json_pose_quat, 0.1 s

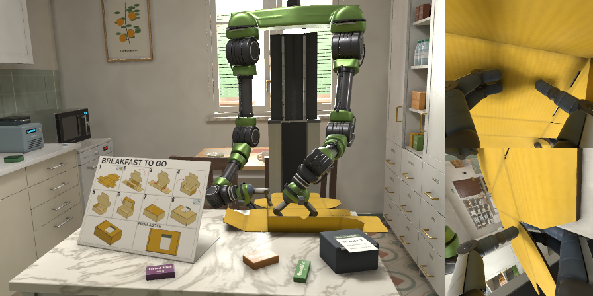R 349 -96 864, 8 90 -42, -14 -41 -90, 9, tips 0 -9 130, 12 15 131, -12 19 131. L 535 -6 863, 1 -2 -100, 12 -99 2, 48, tips 0 33 129, 12 -32 130, -12 -32 130. Base. Camera 1841 -29 1381, -97 -17 -18, -16 99 -4
{"right": {"position": [0.349, -0.096, 0.864], "rotation": [0.538, -0.839, 0.083, 0.003], "gripper": 0.009, "thumb": [0.000, -0.009, 0.130], "index": [0.012, 0.015, 0.131], "middle": [-0.012, 0.019, 0.131]}, "left": {"position": [0.535, -0.006, 0.863], "rotation": [0.012, 0.998, 0.062, 0.003], "gripper": 0.048, "thumb": [0.000, 0.033, 0.129], "index": [0.012, -0.032, 0.130], "middle": [-0.012, -0.032, 0.130]}, "base": [0.000, 0.000, 0.000]}

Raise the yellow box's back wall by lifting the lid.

{"right": {"position": [0.350, -0.095, 0.864], "rotation": [0.538, -0.839, 0.084, 0.004], "gripper": 0.005, "thumb": [0.000, -0.007, 0.128], "index": [0.012, 0.012, 0.129], "middle": [-0.012, 0.017, 0.130]}, "left": {"position": [0.534, -0.006, 0.851], "rotation": [0.017, 0.998, 0.059, 0.000], "gripper": 0.054, "thumb": [0.000, 0.035, 0.130], "index": [0.012, -0.033, 0.134], "middle": [-0.012, -0.037, 0.134]}}
